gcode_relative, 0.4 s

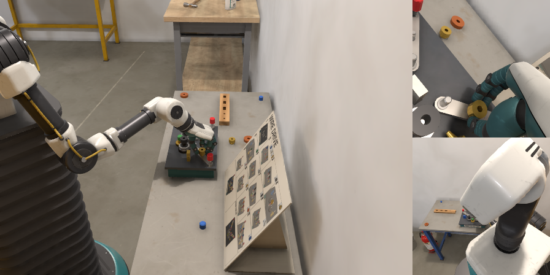R 507 -348 888, 1 2 -100, 92 -40 0, 19, tips 16 30 124, 24 65 126, 6 64 126, -10 41 57, -21 41 52. Base. Camera -205 -1175 1696, 55 62 -57, 75 -67 0

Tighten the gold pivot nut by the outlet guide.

G91 G1 X0.6 Y0.6 Z0.2 A-0.2 B-0.4 C-36.9 S4.2
M100 (thumb) -1.6 -3.1 0.4
M100 (index) 0.2 2.4 -0.1
M100 (middle) 0.6 2.2 0.5
M100 (ring) -0.6 1.0 -0.5
